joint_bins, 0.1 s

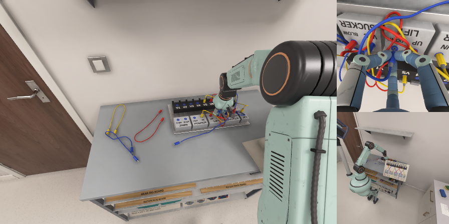R joints 10 30 95 -8 32 -71, 562 -130 940, 23 -14 -96, 39 92 -4, 8, tips 0 -11 147, 9 7 146, -12 6 146. Torso joints 274. Base. Camera 52 202 1523, 67 -7 -74, -10 -99 0

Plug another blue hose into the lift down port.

128 129 128 128 127 128 0 128 128 128 128 128 128 128 128 128 128 128 128 128
